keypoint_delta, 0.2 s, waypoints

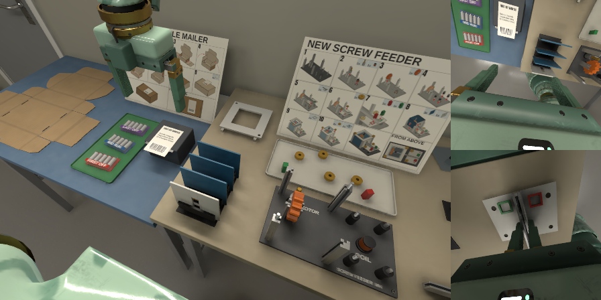R 528 514 37, 0 100 0, -32 0 -95, 11. L -138 250 344, 0 100 0, 92 0 -39, 110. Base. Camera 1384, 0 76 65, 100 0 0

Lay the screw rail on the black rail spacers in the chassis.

R500499499497501489504501511 L500500500500500500500500500
